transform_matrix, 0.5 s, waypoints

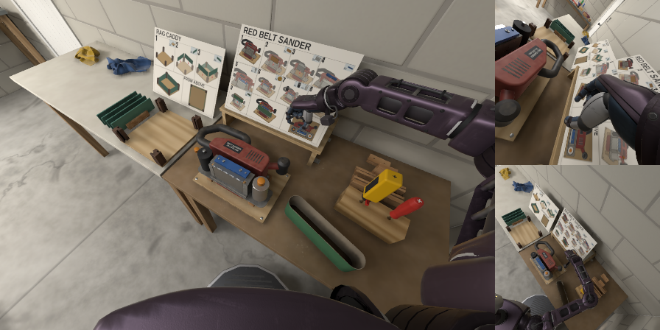R 557 -130 225, 7 5 -100, 65 76 8, 20, tips 13 16 104, 13 62 105, 6 37 62, -8 34 55, -18 32 50. Base. Head 2 56. Camera 123 0 630, 56 2 -83, 4 -100 0
matrix: -0.759 0.647 0.074 0.557 0.651 0.758 0.046 -0.130 -0.026 0.083 -0.996 0.225; gripper: 0.020; thumb: 0.013 0.016 0.104; index: 0.013 0.062 0.105; middle: 0.006 0.037 0.062; ring: -0.008 0.034 0.055; little: -0.018 0.032 0.050
base: 0.000 0.000 0.000
head: 0.039 0.971

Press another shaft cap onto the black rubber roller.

matrix: -0.520 0.853 -0.033 0.566 0.837 0.517 0.177 -0.101 0.168 0.065 -0.984 0.225; gripper: 0.019; thumb: 0.013 0.017 0.104; little: -0.017 0.033 0.050
